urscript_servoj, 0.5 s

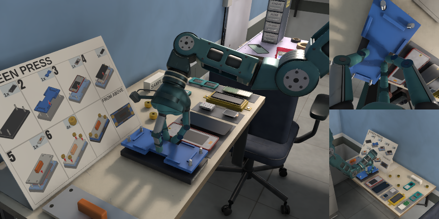R joints 2 27 75 40 -93 105, 544 55 898, 0 0 -100, -21 -98 0, 32, tips 0 -49 154, 10 6 153, -10 6 153. Torso joints 763. Base. Camera 332 745 1392, 27 -83 -49, -94 -33 3
servoj([0.0333, 0.4703, 1.3067, 0.6899, -1.6149, 1.8372])
rq_move(200)
set_thumb([0.000, -0.049, 0.154])
set_index([0.010, 0.006, 0.153])
set_middle([-0.010, 0.006, 0.153])
set_torso([0.763])
set_base([0.000, 0.000, 0.0000])

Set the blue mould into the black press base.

servoj([0.0338, 0.4687, 1.2801, 0.6905, -1.5927, 1.8194])
rq_move(225)
set_thumb([0.000, -0.023, 0.149])
set_index([-0.002, -0.001, 0.146])
set_middle([0.001, -0.001, 0.146])
set_base([0.000, 0.000, -0.0001])
